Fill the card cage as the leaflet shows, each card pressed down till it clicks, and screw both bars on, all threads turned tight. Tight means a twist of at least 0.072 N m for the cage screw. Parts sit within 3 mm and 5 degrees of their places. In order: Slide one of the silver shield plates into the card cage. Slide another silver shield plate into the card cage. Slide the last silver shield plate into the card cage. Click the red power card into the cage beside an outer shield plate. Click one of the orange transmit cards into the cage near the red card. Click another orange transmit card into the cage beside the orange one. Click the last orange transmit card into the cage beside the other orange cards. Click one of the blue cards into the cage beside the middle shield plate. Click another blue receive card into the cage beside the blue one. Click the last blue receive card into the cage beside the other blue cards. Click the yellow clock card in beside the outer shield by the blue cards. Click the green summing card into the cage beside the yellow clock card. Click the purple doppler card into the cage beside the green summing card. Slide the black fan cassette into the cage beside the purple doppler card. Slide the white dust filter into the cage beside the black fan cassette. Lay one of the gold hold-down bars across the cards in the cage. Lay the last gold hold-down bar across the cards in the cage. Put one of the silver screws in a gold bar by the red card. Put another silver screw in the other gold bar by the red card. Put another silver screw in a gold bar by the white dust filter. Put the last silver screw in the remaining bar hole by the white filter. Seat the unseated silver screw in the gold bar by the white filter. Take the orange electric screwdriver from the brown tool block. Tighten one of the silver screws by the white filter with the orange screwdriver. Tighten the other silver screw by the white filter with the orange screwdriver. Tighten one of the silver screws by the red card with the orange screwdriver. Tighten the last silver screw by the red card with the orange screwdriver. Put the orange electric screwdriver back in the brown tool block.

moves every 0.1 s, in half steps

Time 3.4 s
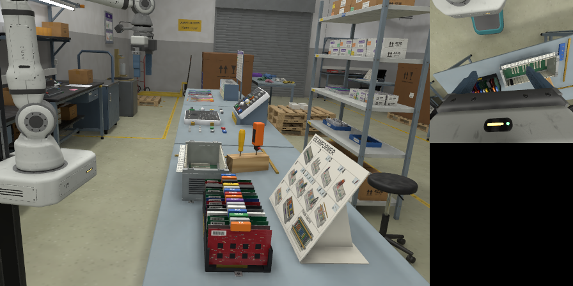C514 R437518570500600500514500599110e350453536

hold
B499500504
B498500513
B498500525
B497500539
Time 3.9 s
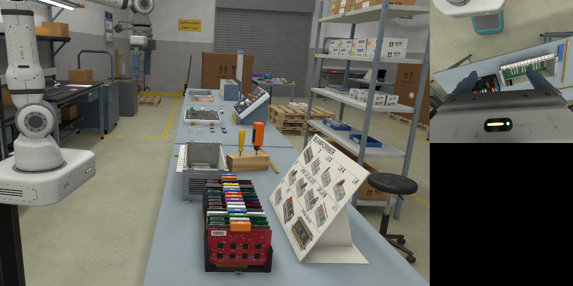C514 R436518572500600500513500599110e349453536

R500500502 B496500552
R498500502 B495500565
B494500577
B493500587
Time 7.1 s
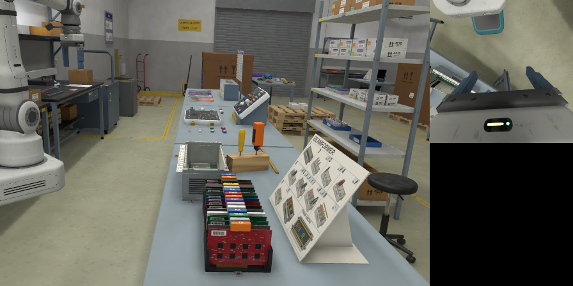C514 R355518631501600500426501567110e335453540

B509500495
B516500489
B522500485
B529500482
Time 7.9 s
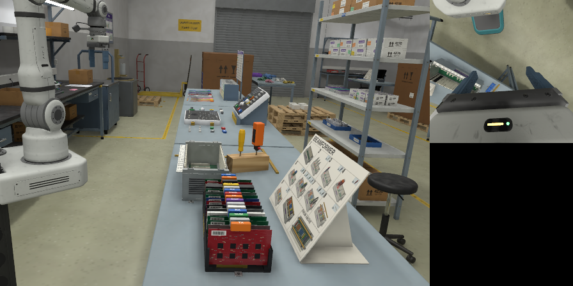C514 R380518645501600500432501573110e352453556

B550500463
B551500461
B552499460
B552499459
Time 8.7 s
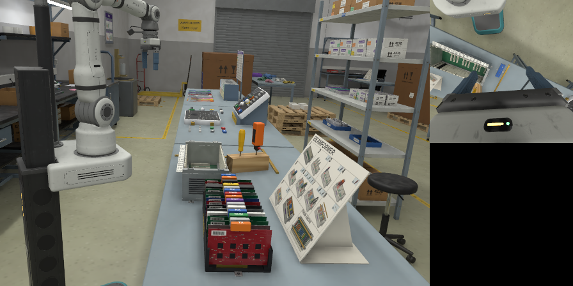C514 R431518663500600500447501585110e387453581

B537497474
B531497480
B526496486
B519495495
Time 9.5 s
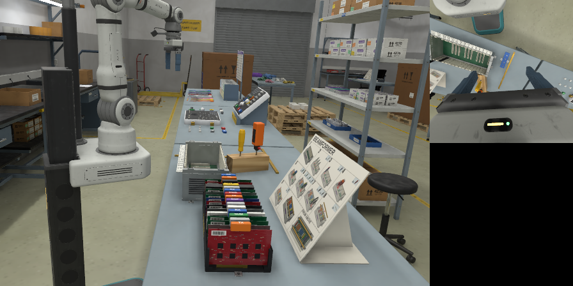C514 R453518668500600500454501589110e403453589

hold
hold
hold
B500500500 E499500
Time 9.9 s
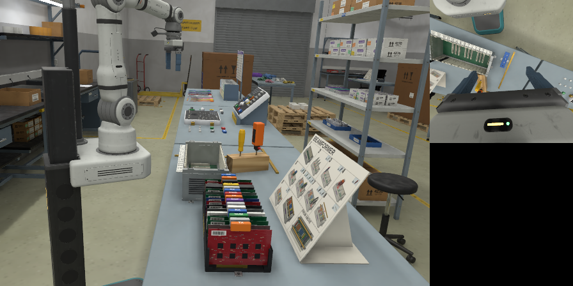C514 R453518668501600500454501589110e403453589

E485501
E457503
E423505
E393507
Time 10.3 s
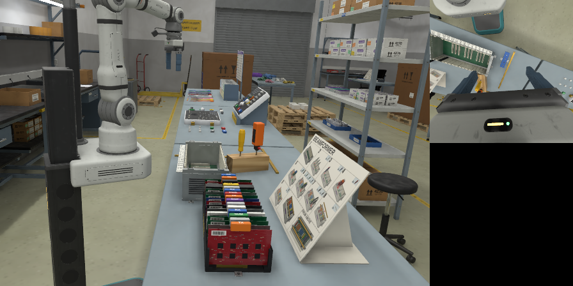C514 R453518668501600500454501589110e403453590

E375508
E372508
E385507
E412506
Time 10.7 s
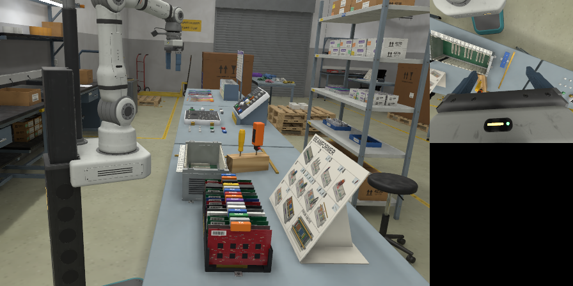C514 R453518668501600500454501589110e403453589

E448504
hold
hold
hold
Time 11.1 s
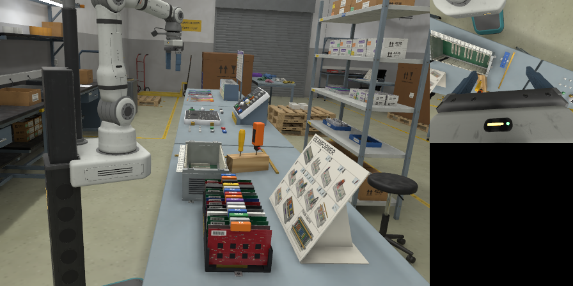C514 R453518668501600500454501589110e403453589

hold
hold
hold
R507502486500498500460
R515508469500496500460
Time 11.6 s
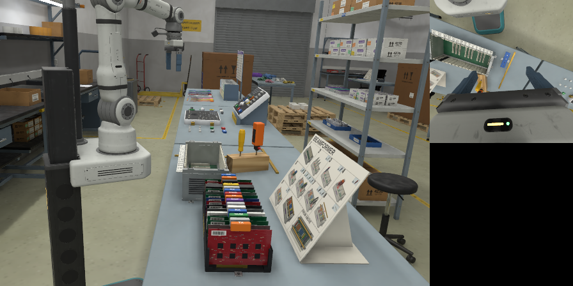C514 R454519666500600500453501588110e402454589

R529514443500494500460
R540520422500490500460
R544524408500486500465
R545528404499484498500
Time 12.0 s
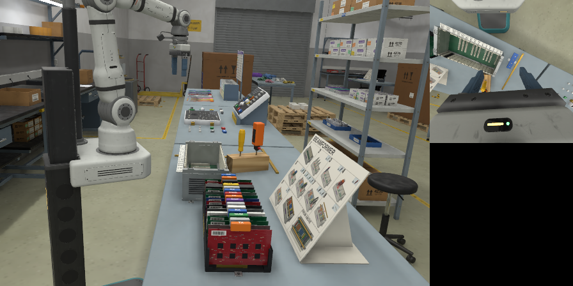C514 R463523648500600500446500584076e396454585

R545534404499482498500
R543538404498482499500
R543540402498480499500
R541542403498478501500
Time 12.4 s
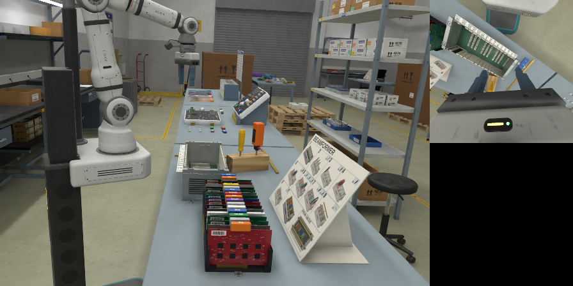C514 R472532627500600500434500575063e390455587

R537544404498476501500
R537546404499476498500
R535548404499476498500
R535548402498474499500
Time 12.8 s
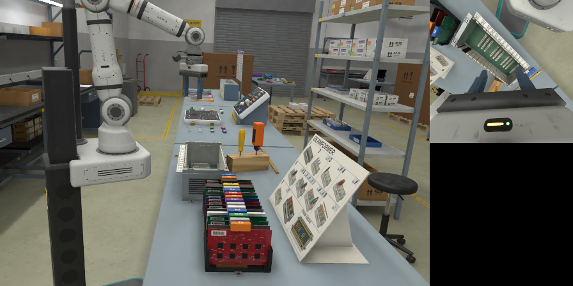C514 R480542606500600501422499562063e391454593

R536546402498474499500
R536544400498474499500
R536540400498474499500
R538538399498474499500
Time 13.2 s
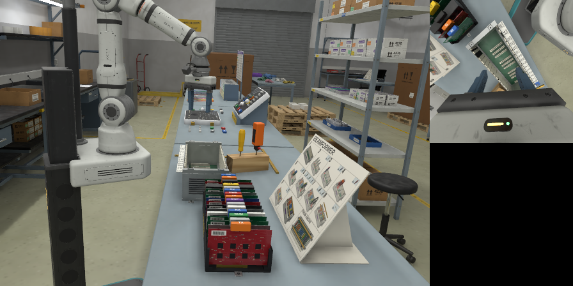C514 R488551585500600501411499545063e402453596

R538538399498476499500
R538538399498476499500
R540538399498478499500
R540538399498478499500
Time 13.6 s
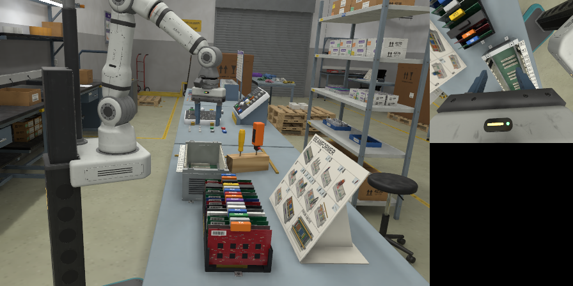C514 R496560563500600501404500530063e418454592

R540540401498478501500
R538542401498480501500
R540544401498480499500
R539546403498480499500
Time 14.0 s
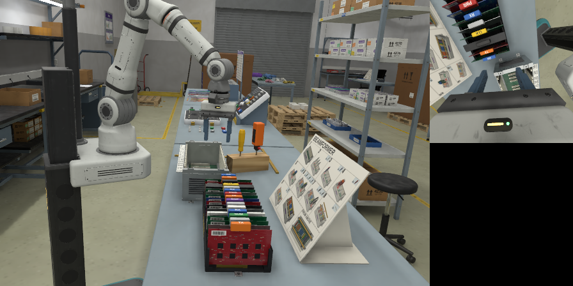C514 R504569541500600501401500514063e434458581

R537552406498480501500
R536556408498482501500
R534558415498482499500
R530558424499484498500
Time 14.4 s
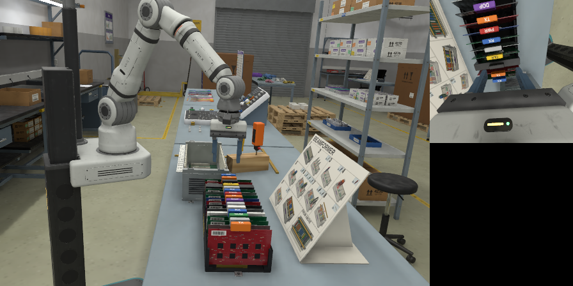C514 R511581522500600500400500500063e448466567

R522544443499488498500
R515528463
R506512484498496501500
R501504496498498501500
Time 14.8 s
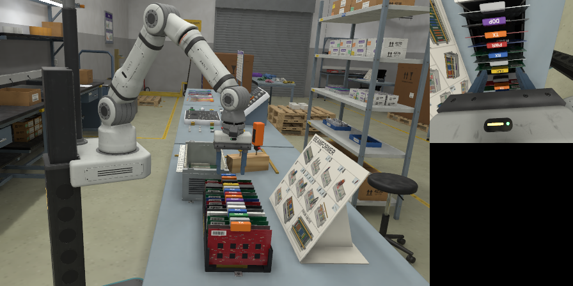C514 R514586515500600501400500496063e454472560

R502500499
hold
hold
R502508499
R503518497
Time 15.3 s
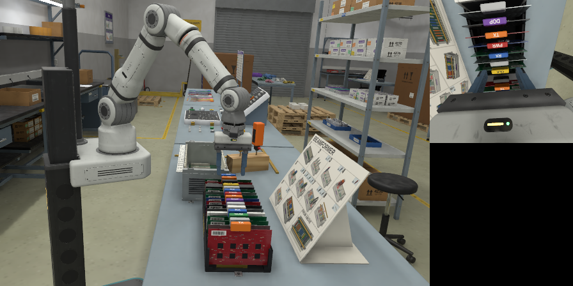C514 R514588515500600500400500496063e454472560

R505532495
R507542494
R505546495
R503542497
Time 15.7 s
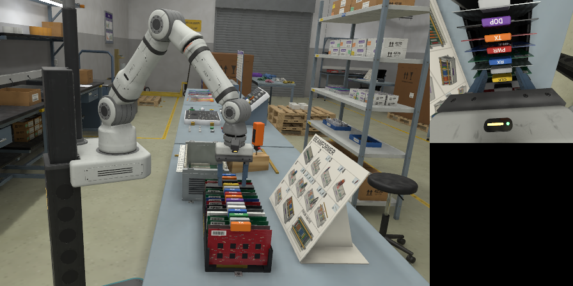C514 R515597514500600500400500496063e458476557

R502532499
R500520500
R500510500
hold
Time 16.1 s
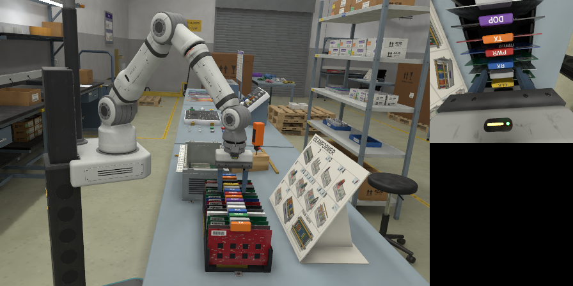C514 R515601514500600500400500496063e460479555

hold
R500498500500500500460
R500498500500500500460
R500500500500500500460
R500500500500500500460
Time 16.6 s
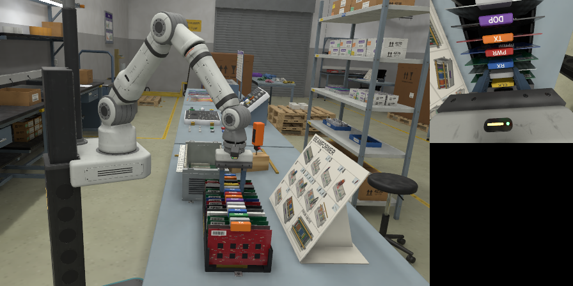C514 R515601514500600500400500496050e460479555

R500500500500500500460
R500500500500500500490
R500496500500500500490
R500484500500500500490
R500466500
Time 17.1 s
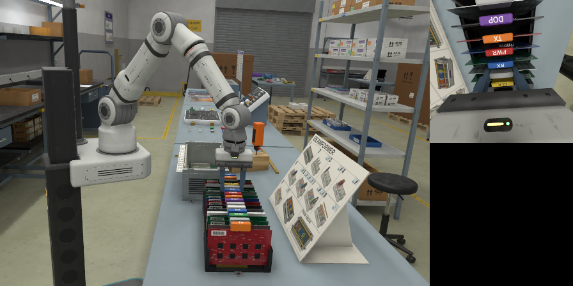C514 R515599514500600500400500496049e460478556

R500444500
R500424500
R500406500
R499396502
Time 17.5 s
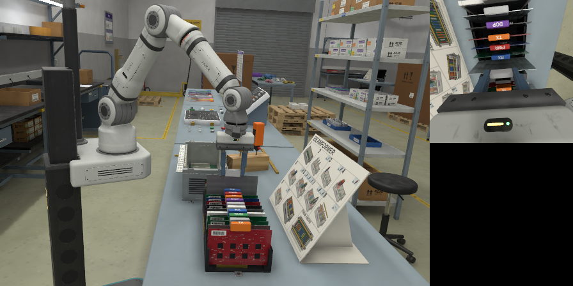C514 R515584514500600500400500496049e454472560

R497394511
R495400528
R491426560
R484456591
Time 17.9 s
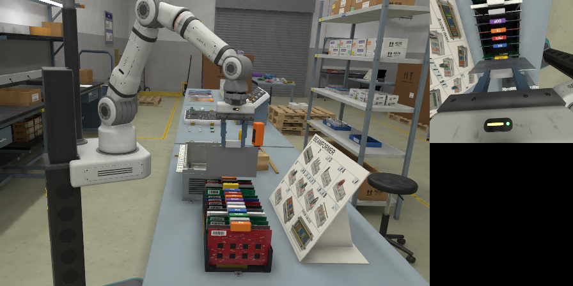C514 R514563521500600500400500496049e445464569

R480480606
R479492609
R479498609
R477500611
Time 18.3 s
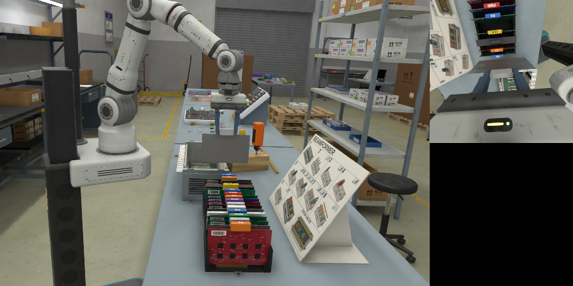C514 R510560544500600499400500496049e435458581

R477500611
R479500611
R479502611
R479502611
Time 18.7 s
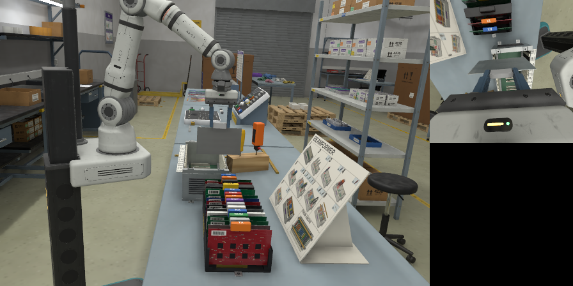C514 R505560569500600499400500496049e427455590

R479500611
R479500611
R479500611
R479500611
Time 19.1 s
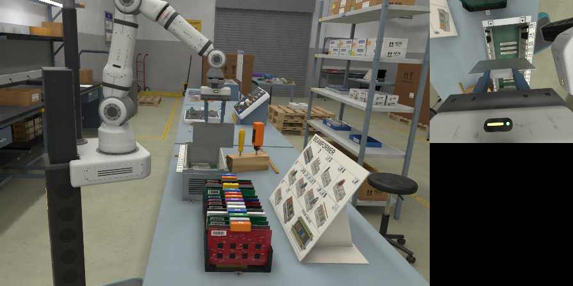C514 R501560593500600499400500496049e420454595

R479500611
R482500612
R482500612
R479500611
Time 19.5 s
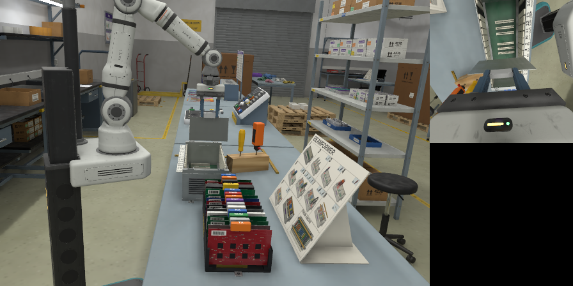C514 R496560617500600499400500496049e418454598

R479500611
R481504610
R484522599
R486540582
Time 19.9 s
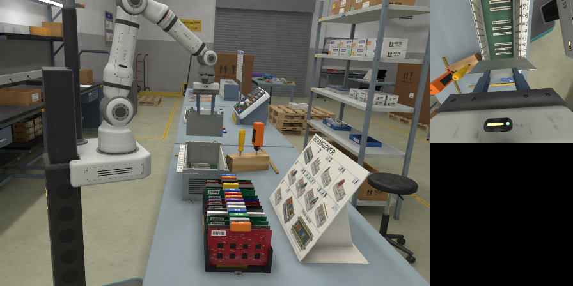C514 R492561638500600499400500496049e422455603

R492544550
R497536519
R501520504
R500508500
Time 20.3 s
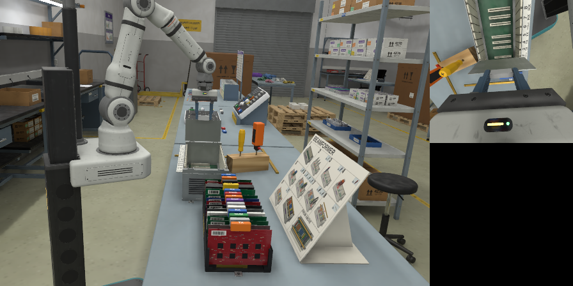C514 R491570647500600500400500496049e426456608

R500502500
hold
hold
R503510503498500501500
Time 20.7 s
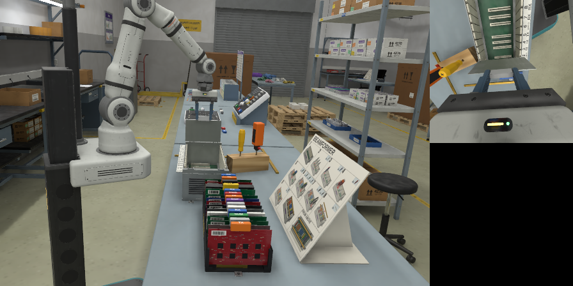C514 R491570647500600500400500496049e427456608

R506520507498500499500
R508524506498500499500
R502522501
R500520500
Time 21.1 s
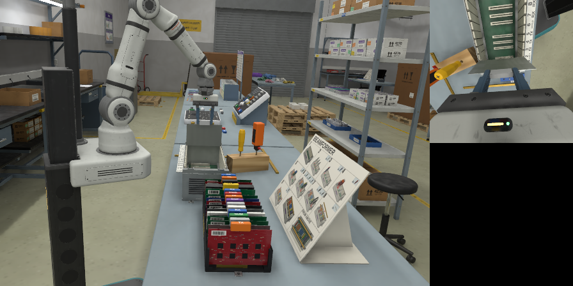C514 R492576648501600498400501496049e430457610

R500522500
R500534500
R500548500
R500556500
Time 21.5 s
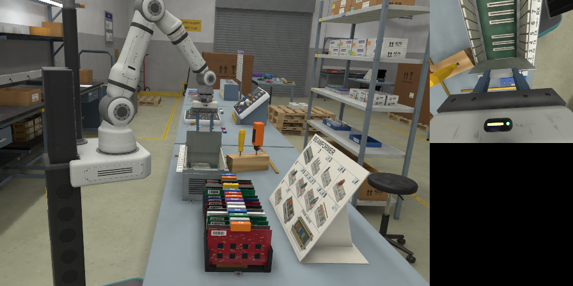C514 R492583648501600498400501496049e435459613

R499560498
R499554498
R500542500
R500528500
